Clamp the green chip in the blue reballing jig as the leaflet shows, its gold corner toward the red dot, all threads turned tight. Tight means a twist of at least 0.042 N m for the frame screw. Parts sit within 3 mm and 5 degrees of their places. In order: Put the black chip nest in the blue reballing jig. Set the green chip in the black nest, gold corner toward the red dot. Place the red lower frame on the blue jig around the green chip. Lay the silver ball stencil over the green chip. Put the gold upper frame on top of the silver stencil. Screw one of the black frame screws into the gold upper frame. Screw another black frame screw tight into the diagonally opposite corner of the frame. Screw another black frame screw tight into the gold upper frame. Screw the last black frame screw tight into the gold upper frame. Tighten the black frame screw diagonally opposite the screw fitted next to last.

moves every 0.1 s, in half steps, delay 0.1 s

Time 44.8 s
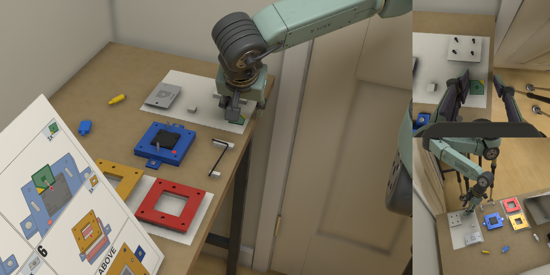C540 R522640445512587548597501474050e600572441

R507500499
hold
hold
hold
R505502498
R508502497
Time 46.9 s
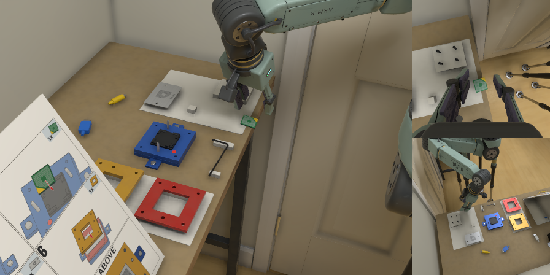C540 R526635443523593527575500434050e601574442

R492498494480596526500
R489500495486596529500
R488502496492596530500
R490504497496596531500
R492504498500588531500
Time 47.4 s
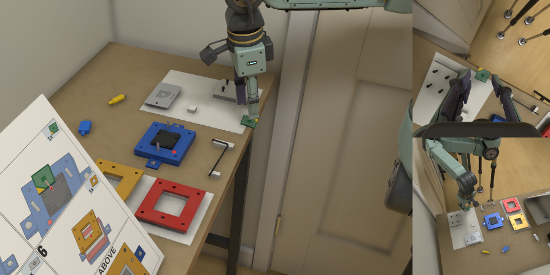C540 R524635442512599502508501400043e606577441

R495502497501558521500
hold
hold
R499500502500500500500
hold
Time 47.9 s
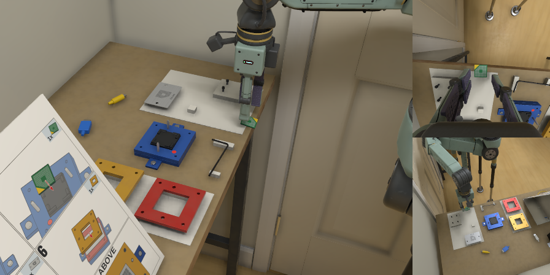C540 R523635441500600500474500403043e613578439

R500502500
R500512500
R502520501500502500500
R502526501
R502526501500502500500
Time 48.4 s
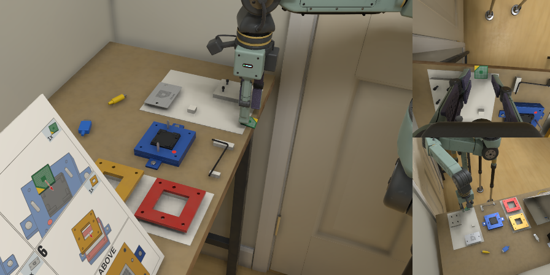C540 R523638442500600500473500404043e613579439

R500520500
R500516500502502501500
hold
R500504500500500500485
hold
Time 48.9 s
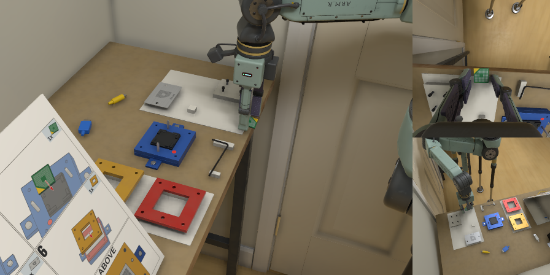C540 R523642442500600500472500404043e614581439

hold
hold
hold
hold
R500500500
R500488500500500500496
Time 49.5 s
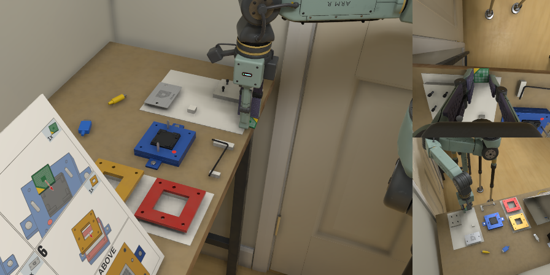C540 R523642442500600500472500404031e614581440

R496470500500506500500
R479452492500536500500
R461446480500568500500e460466505
R436458468500588500500e435472514
R418476459500598500500e416494525
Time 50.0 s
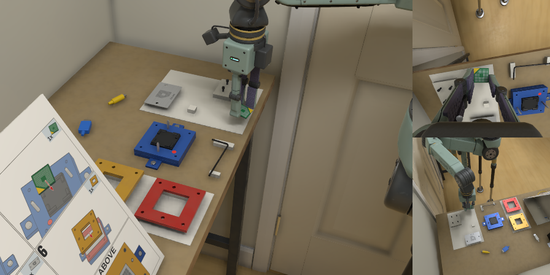C540 R518632439500600500444500417030e610575439

R410492457500600500500e405498524
R408498456500600500500e404504522
R411498458500598500500e403502514
R416500458502596501500e408508510
R430500465501580503500e428500502
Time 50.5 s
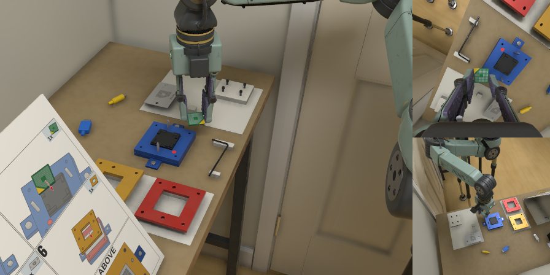C540 R493630427501600500400501498030e581574445

R445500472501562503500e445492497
R464502482499542502500e463496497
R477508488500526500500e477508502
R488514496500512500500e487522507
R496516498e494524508
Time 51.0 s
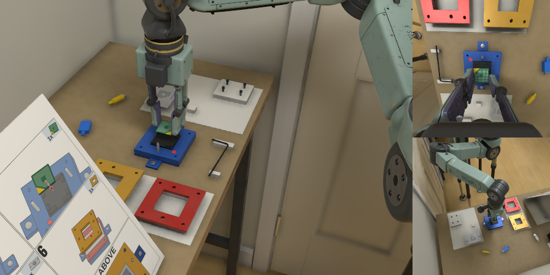C540 R484631423500600500405500532030e572574445

R500516500e501520507
R500516500e502514505
hold
R500504500
hold
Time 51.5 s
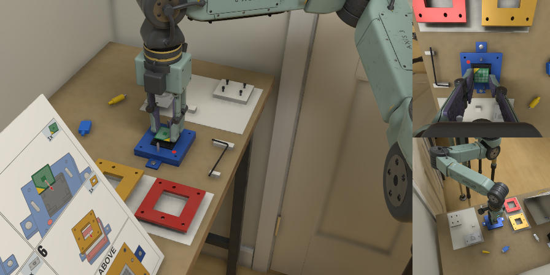C540 R484635423501600500405500532030e571579446

hold
R500502500
R500504500
R500506500
R500508500
R500508500499498502500
R500506500
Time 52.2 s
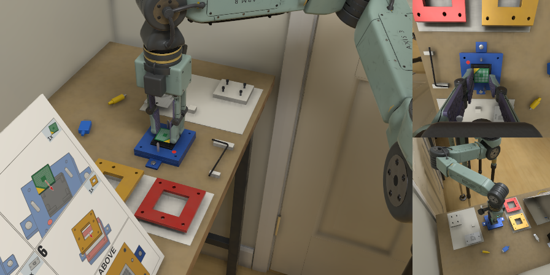C540 R484636423501600500405500532030e571579446

R500504500500500500500
R500504500
R500504500
hold
hold
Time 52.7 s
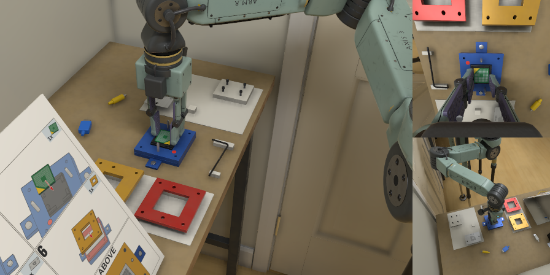C540 R484637423500600500405500532030e571580447

R500504500500500500510
R500502500500500500509
hold
hold
hold
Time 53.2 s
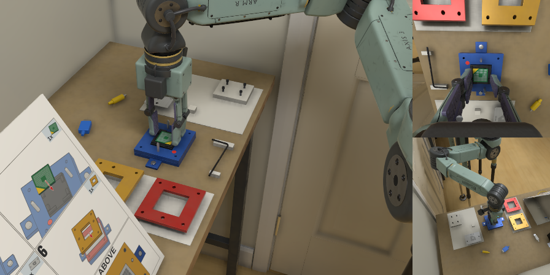C540 R484637423500600500405500532039e571580447

hold
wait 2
R500488500
R500472496500496500500
R503462472500468500500
R506466447500438500500
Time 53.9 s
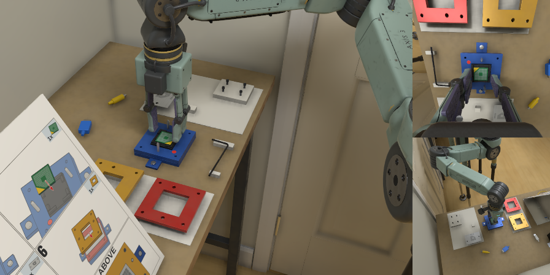C540 R484632421500600500403500524040e571578446

R509480424500416500500
R512494410500404500540
R512500401500398500540e459524502
R512500401500400500540e451528500
R512502401498400499540e446522496
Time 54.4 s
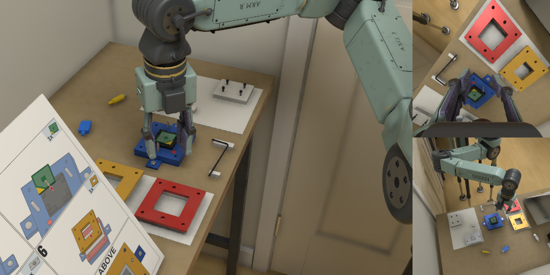C540 R487630398500600500417500445054e563581446

R511506407498406499540e445520493
R510516427500418500540e452524494
R506524447500438500534
R504528475498464499500
R501524489498484499500
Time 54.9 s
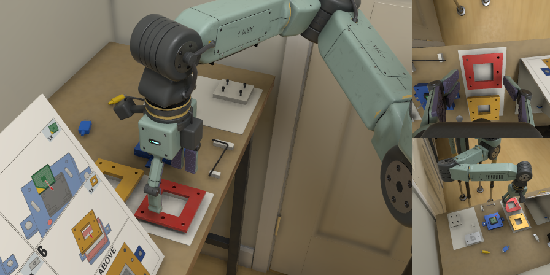C540 R489634382500600500465500406098e552587445

R501516498
hold
R500500500500500500500
hold
R500502500
R500512500
R500522500
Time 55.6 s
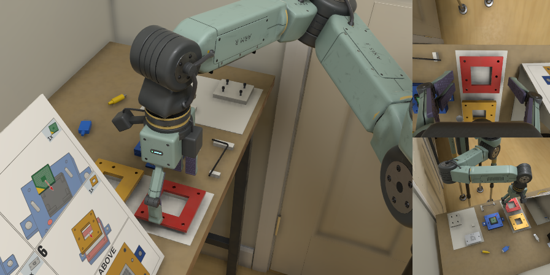C540 R489636381500600500468500405105e552588445

R500524500
R500520500
R500510500
hold
hold
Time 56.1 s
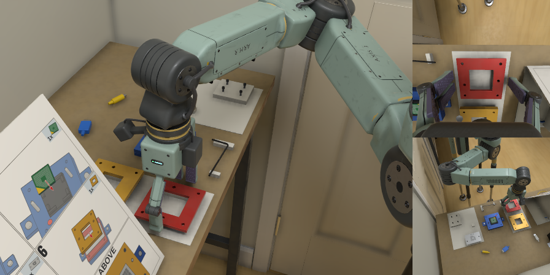C540 R489641381500600500468500405105e552590445

R500500500500500500477
hold
hold
hold
hold
hold
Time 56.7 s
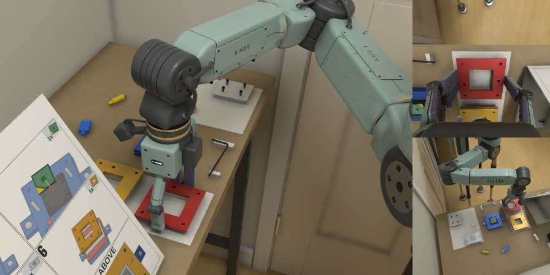C540 R489641381500600500468500405090e552590445

hold
hold
R500492500500500500490
R499474502
R497460519
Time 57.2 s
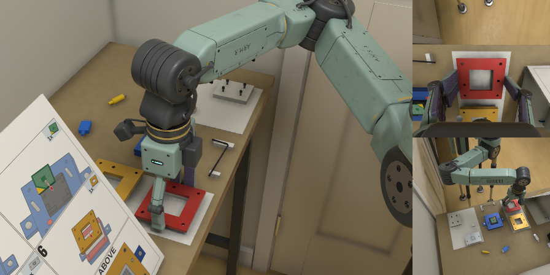C540 R489640381500600500468500405089e552590445

R493456550
R488466581e551468505
R487482598e557472506
R487494607e549496509
R485498611
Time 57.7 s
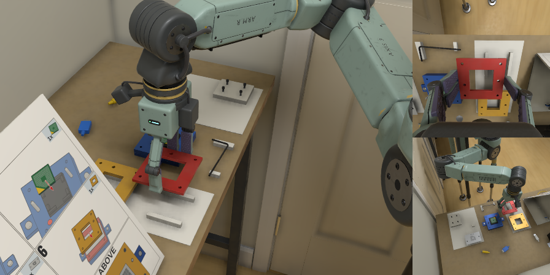C540 R487632395500600499468500405089e561584446

R486500600
R488500581
R492504561
R496508538
R497508519
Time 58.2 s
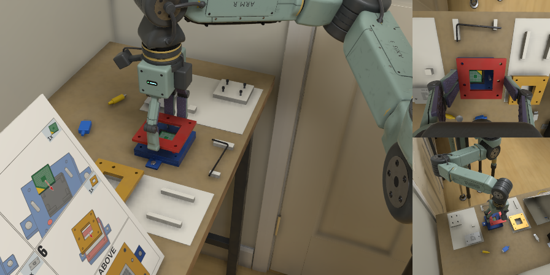C540 R484632420500600499468499405089e568588448

R499504506
hold
R500500500
hold
R500502500
hold
R500506500
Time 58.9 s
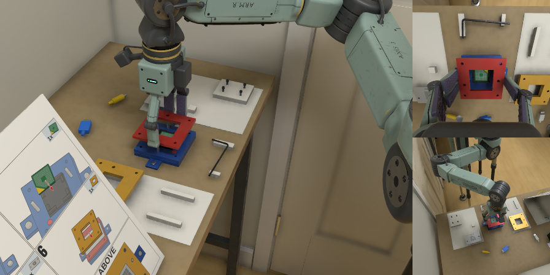C540 R483634421500600500468500405089e568588448

R500508500
R500510500
R500508500
R500510500
R500510500
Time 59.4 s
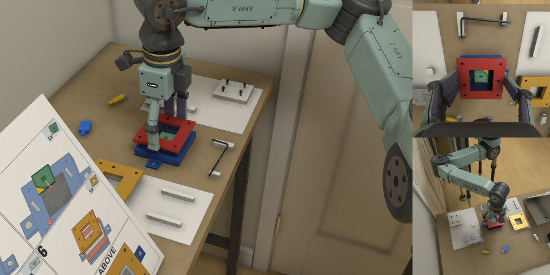C540 R483636421500600500468500405089e568589449

R500510500
R500510500
R500510500
R500510500
R500508500
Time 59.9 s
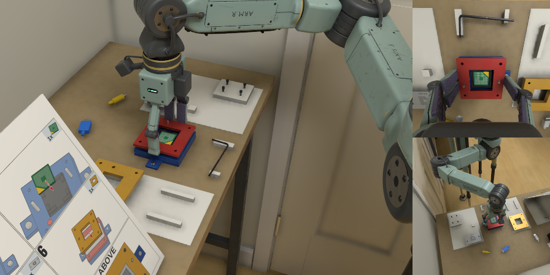C540 R483638421500600500468500405089e569590449

R500506500
R500504500
R500504500
hold
hold
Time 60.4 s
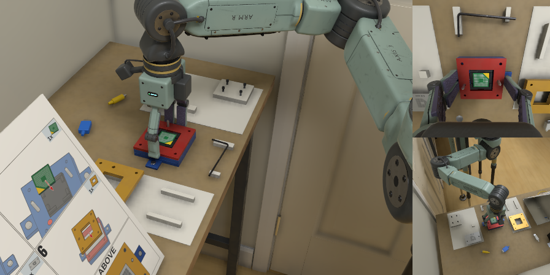C540 R483640421500600500468500405089e569591449

R500502500500500500510
R500502500500500500508
hold
hold
hold
hold
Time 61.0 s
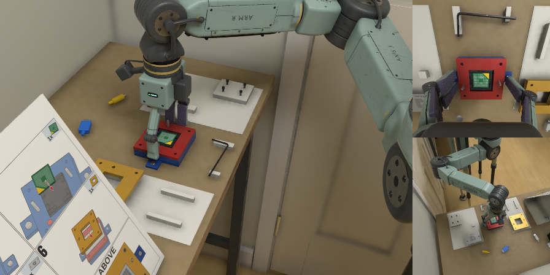C540 R483640421500600500468500405097e569591449

R500492500
R500478500
R499462511
R497450528
R494454553e509456491
R492472579e511460492
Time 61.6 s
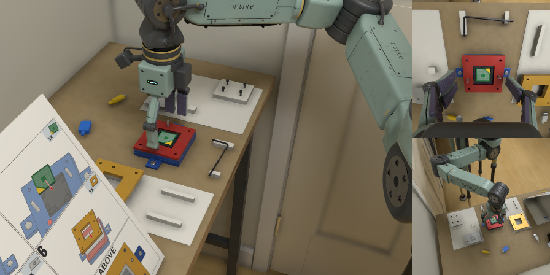C540 R483632425500600500468500405097e569586448

R489490598
R488500604
R488502599502500501500
R490504596
R492514583
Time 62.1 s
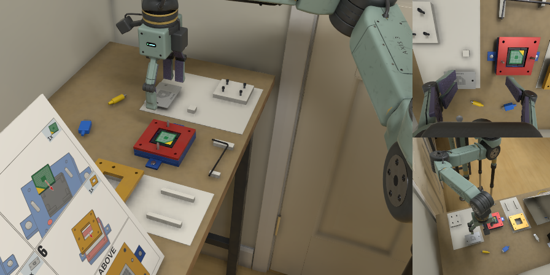C540 R480630449500600499468499405097e569584448

R494524562
R496530534
R497528514
R498522504
hold
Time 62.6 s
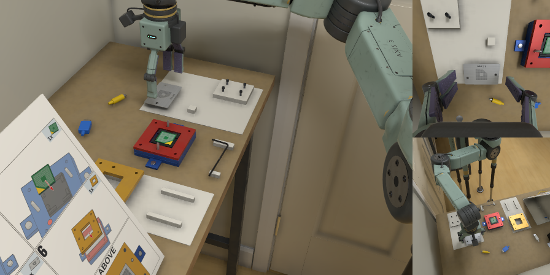C540 R479635460500600500468500405097e568587448

R500504500
hold
hold
R500510500
R501520498
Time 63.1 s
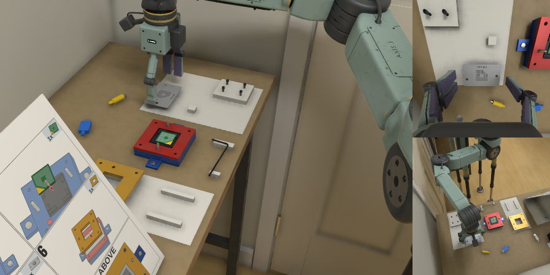C540 R479637460500600500468500405097e568588448

R501524498
R500520500
R500512500
hold
hold
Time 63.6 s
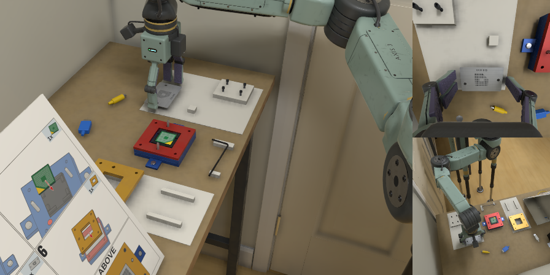C540 R479641460500600500468500405097e569590449

R500500500500500500483
hold
hold
hold
hold
hold
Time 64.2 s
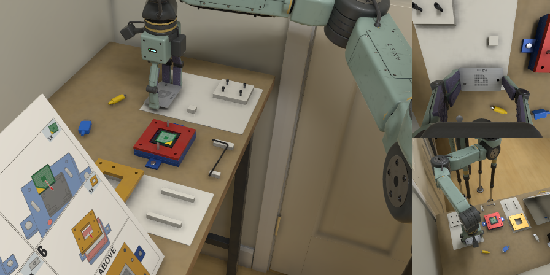C540 R479641460500600500468500405084e569590449

R500496500
R498482499500500500496
R499466493
R503456468
R508454439
R510470413
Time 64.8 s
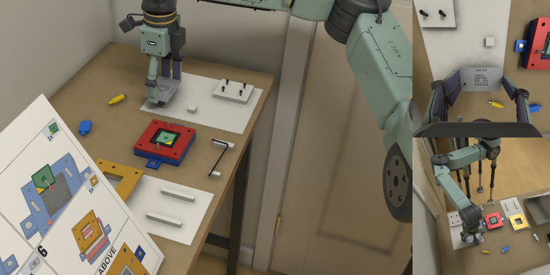C540 R480635456500600500467500405083e570586448

R510488400
R512500392
R512500394
R510498409
R506500429
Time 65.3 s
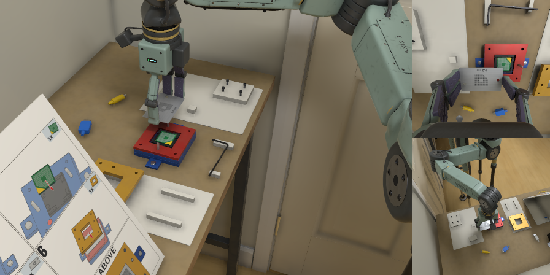C540 R483632430500600501468501405083e571582447

R504506453
R504510470e495510502
R503508486
R500504496
hold
